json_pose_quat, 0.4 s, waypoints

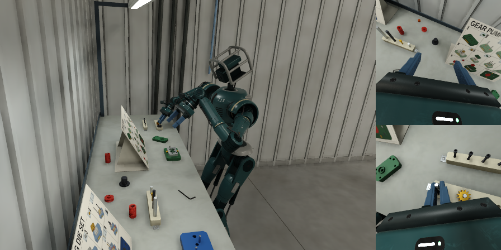R 355 -460 61, 64 21 -74, 30 -95 0, 9. L 503 235 315, 73 1 -68, 1 -100 -1, 82. Base. Camera 968 1523 817, -37 -86 -35, -92 38 6
{"right": {"position": [0.355, -0.460, 0.061], "rotation": [0.057, -0.921, -0.142, -0.359], "gripper": 0.009}, "left": {"position": [0.503, 0.235, 0.315], "rotation": [0.005, -0.917, -0.002, -0.398], "gripper": 0.082}, "base": [0.000, 0.000, 0.000]}

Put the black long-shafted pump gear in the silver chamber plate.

{"right": {"position": [0.363, -0.445, 0.090], "rotation": [0.060, -0.920, -0.150, -0.358], "gripper": 0.000}, "left": {"rotation": [0.004, -0.917, -0.001, -0.398]}}
